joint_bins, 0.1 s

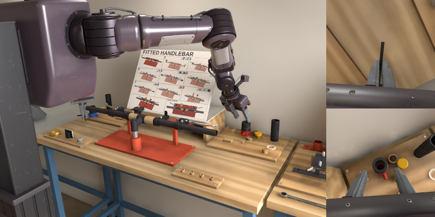R joints 92 44 -123 72 -39 -14 -40, 686 -374 85, 48 -18 -86, -35 -94 0, 53. L joints 79 60 -104 84 -67 3 167, 484 360 40, -6 -9 -99, -80 60 0, 5. Torso joints 810. Base. Camera -479 -784 545, 78 54 -32, 55 -83 -5

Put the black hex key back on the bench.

128 128 128 128 128 128 128 124 125 125 128 124 130 128 128 1 128 128 128 128
